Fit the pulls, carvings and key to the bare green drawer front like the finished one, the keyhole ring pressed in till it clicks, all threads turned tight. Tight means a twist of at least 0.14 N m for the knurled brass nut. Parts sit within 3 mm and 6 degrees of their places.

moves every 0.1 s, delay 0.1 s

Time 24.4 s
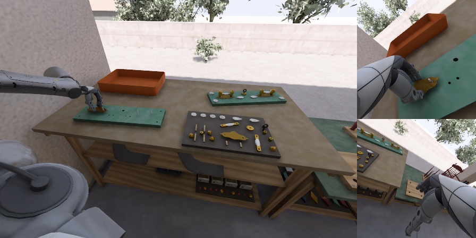C539 R652554270500600500549500587103t509490633i525612635m507613635r489613631e610485166 L387607412502600500490500400031t515474634i526429635m507425634r489454560e371521306 E529539

L501503499t501486497
L501503499t501486497
L501503499t501486497
Lt501486497
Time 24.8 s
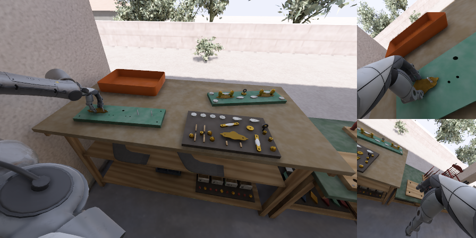C539 R652554270500600500549500587103t509490633i525612635m507613635r489613631e610485166 L387609412502600500490500400031t514474634i526429635m507425634r489454560e371521307 E529539

Lt501486497
L500498498t501486497
Lt501486497
Lt501486497
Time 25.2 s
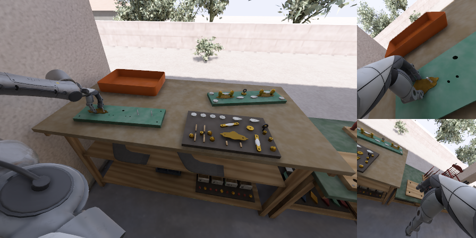C539 R652554270500600500549500587103t509490633i525612635m507613635r489613631e610485166 L387609412502600500490500400031t514474634i526429635m507425634r489454560e371521307 E529539

L500499499t501486497
Lt500489497i498507498m500503499r500500502
Lt500496499i499499500m500499501r500501505
Lt499503500i499492500m500495501r501503508
Lt499505500i500490500m500494501r500501506
Lt499506500r500501506
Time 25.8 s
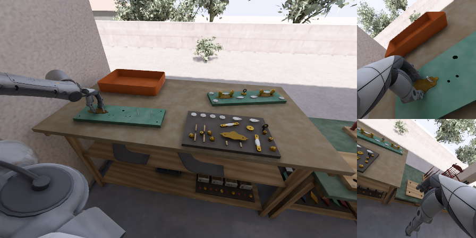C539 R652554270500600500549500587103t509490633i525612635m507613635r489613631e610485166 L387609412502600500490500400036t514475634i525424635m507422635r489456567e371521307 E529539

Li500497500
Lt500501500
hold
L501494499
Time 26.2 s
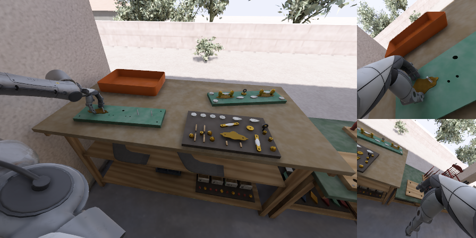C539 R652554270500600500549500587103t509490633i525612635m507613635r489613631e610485166 L387609412502600500490500400044t514479634i526419635m507419635r489456571e371521307 E529539

L501487499
L505475498
L510465496500501500500
L524465491
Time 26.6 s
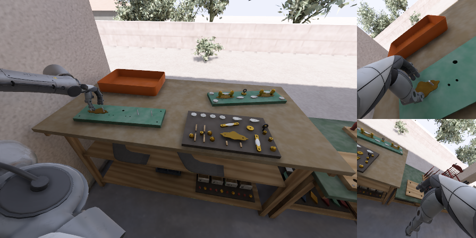C539 R652554270500600500549500587103t509490633i525612635m507613635r489613631e610485166 L389600411502600500490501401044t514479634i525419635m507419635r489456571e370519304 E529539

L541474487500502500500
L550485485
L553493484500502500500
L553498484
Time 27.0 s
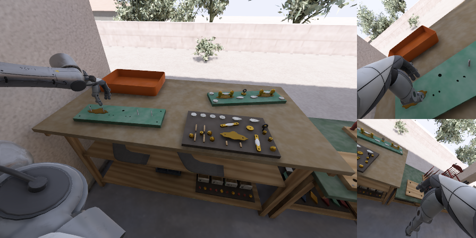C539 R652555270500600500549500587103t509490633i525612635m507613635r489613631e610485167 L408592406501600501488501401044t514479634i525419635m507419635r489456571e370518302 E529539

L554499484500502500500
L554500484
L554499483500502499500
L554499483499502499500
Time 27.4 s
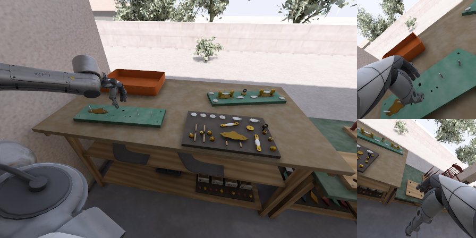C539 R652555270500600500549500587103t509490633i525612635m507613635r489613631e610485166 L431593399501600501486501401044t514479634i525419635m507419635r489456571e371519307 E529539

L554499484500502500500
L553499484500502500500
L553499484500502500500
L553499484500502500500e520509532
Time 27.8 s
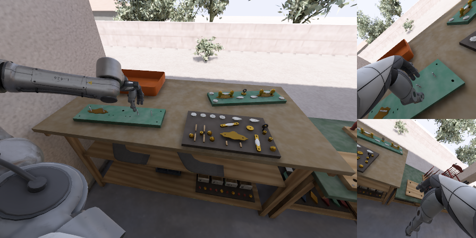C539 R652555270500600500549500587103t509490633i525612635m507613635r489613631e610485166 L455592392501600501483501401044t514479634i525419635m507419635r489456571e376524318 E529539

L553500484499502500500e523509534
L554498484
L553500483500502500500
L554500484
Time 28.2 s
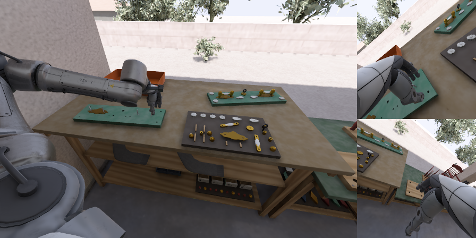C539 R652555270500600500549500587103t509490633i525612635m507613635r489613631e610485166 L478593386500600500481500402044t514479634i525419635m507419635r489456571e387529333 E529539

L553499484500502499500
L553499483e543509533
L553499484500502500500e546506531
L553499484
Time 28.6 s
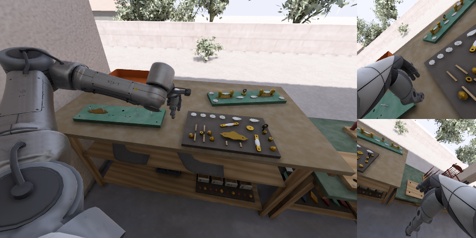C539 R652554270500600500549500587103t509490633i525612635m507613635r489613631e610485166 L501592379501600500478501402044t514479634i525419635m507419635r489456571e405532347 E529539

L553499484500502500500
L553499483500502500500
L553499484500502500500e555505519
L553499484500502500500e556503515
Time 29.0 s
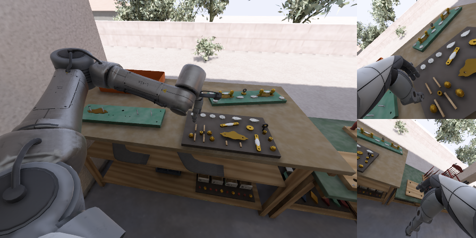C539 R652554270500600500549500587103t509490633i525612635m507613635r489613631e610485166 L524592372500600500476500403044t514479634i525419635m507419635r489456571e428536357 E529539

L553499484e557503511
L553500483500502499500
L552500484500502499500
L544503486
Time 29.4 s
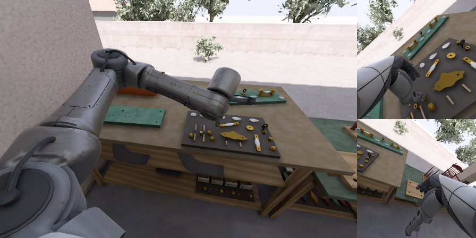C539 R652555270500600500549500587103t509490633i525612635m507613635r489613631e609485166 L547593366500600500473500404044t514479634i525419635m507419635r489456571e452537360 E529539

L534508489501501500500
L520512494
L506513498500501499500e507507500
L499510499
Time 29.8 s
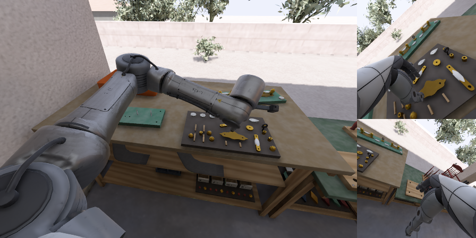C539 R652555270500600500549500587103t509490633i525612635m507613635r489613631e609485166 L557597363499600500472500404044t514479634i525419635m507419635r489456571e462541360 E529539

L498504500
hold
hold
hold
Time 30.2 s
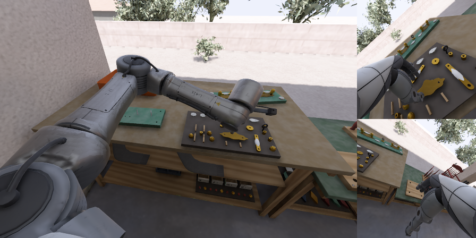C539 R652555270500600500549500587103t509490633i525612635m507613635r489613631e609485166 L557599363500600500472500404044t514479634i525419635m507419635r489456571e462541360 E529539

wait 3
L498500499
L497500500
hold
L498499500
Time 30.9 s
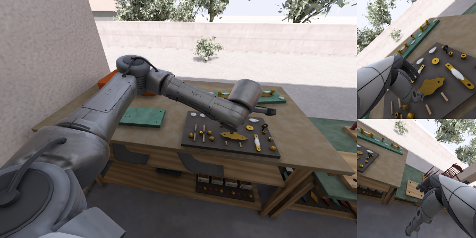C539 R652555270500600500549500587103t509490633i525612635m507613635r489613631e609485166 L556599363500600500472500404044t514479634i525419635m507419635r489456571e462541360 E529539

hold
hold
L503503498t500502500i500498500m500498500
L507507498t500503500i500497500m500497500
L507515498
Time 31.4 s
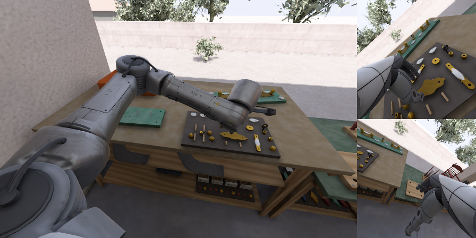C539 R652555270500600500549500587103t509490633i525612635m507613635r489613631e609485166 L558600363500600500472500404046t514480634i525418635m507418635r489456571e464543360 E529539

L506521498
L503519498
L500512499
L498506500
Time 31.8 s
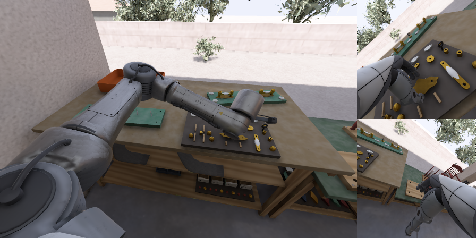C539 R652555270500600500549500587103t509490633i525612635m507613635r489613631e609485166 L560608362500600500472500404050t513482634i526416635m507416635r489456571e466548360 E529539

L498503500
hold
hold
L499499499
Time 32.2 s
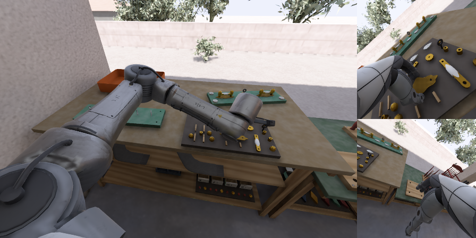C539 R652555270500600500549500587103t509490633i525612635m507613635r489613631e609485166 L560609362500600500472500404050t513482634i526416635m507416635r489456571e466548360 E529539

hold
Lt500498500i500502500m500502500
Lt501495500i500505500m500505500
Li500505500m500505500
Lt501496500i500505500m500505500
Lt500501500i500499500m500505500
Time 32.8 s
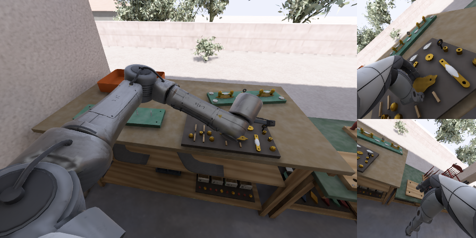C539 R652555270500600500549500587103t509490633i525612635m507613635r489613631e609485166 L560609362500600500472500404043t514479634i526420636m507421636r489456571e466548360 E529539

Lt500495499i500503499m500502499
Lt500492499m500502499r500500498
Lt501491499i500504500r500500497
Lt500493499m500502499r500500497
Lt500494499m500503499r500500497
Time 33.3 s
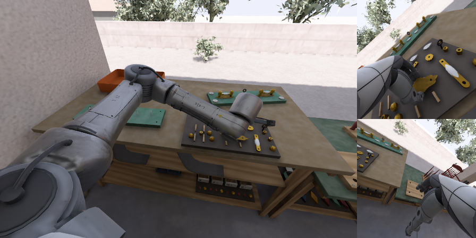C539 R652555270500600500549500587103t509490633i525612635m507613635r489613631e609485166 L560609362500600500472500404039t514476634i526422635m506422635r489456569e466548360 E529539

L499500500t500495499i499504499m500504499
L499498500t500495500i499504499
L499495499t500497500m500503500
L499489499t500496500i500503500
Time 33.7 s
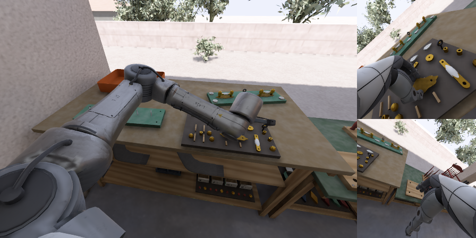C539 R652555270500600500549500587103t509490633i525612635m507613635r489613631e609485166 L560608362500600500472500404032t515473633i525425635m506424635r489456566e466548360 E529539

L499483500t500495499m500503499r500499498e500489500
L498483500t500494499i500504500m500504500e501486499
L498485500t499503501i500499500m500499501r500501506e501489499
L499492499t500501501i500502500m500502501e502496499
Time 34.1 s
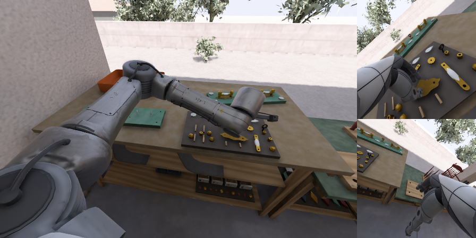C539 R652555270500600500549500587103t509490633i525612635m507613635r489613631e609485166 L560602362500600500472500404023t516467633i525428635m506429634r489455565e465543360 E529539

Lt500500502i500503501m500504501e501499500
L499499500t500497500
Lt501496500i500504500m500505500
Lt501495500i500506500m500506500
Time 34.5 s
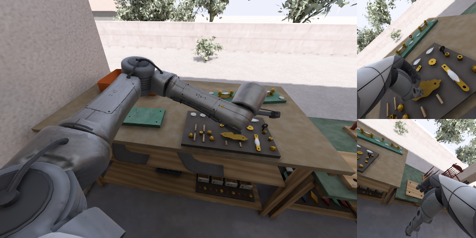C539 R652555270500600500549500587103t509490633i525612635m507613635r489613631e609485166 L560601362500600500472500404020t516468634i525431636m506432636r489457572e465542360 E529539

Li500506500m500505500
Lt501496500i500506500m500505500
Lt501496500i500506500m500506500
Lt501496500i500506500m500506500
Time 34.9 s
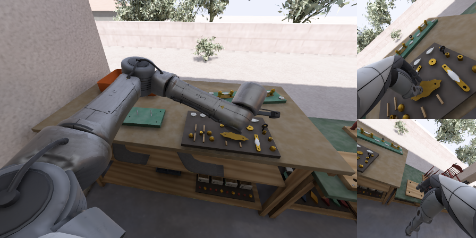C539 R652555270500600500549500587103t509490633i525612635m507613635r489613631e609485166 L560601362500600500472500404008t516462634i525438636m506439636r489457572e465542360 E529539

Lt501496500i500506499m500505499
L499498500t500502500i500496499m500495499
L499494500t499506500i500490500m500490500
L497491500t498510500i500487500m500487500
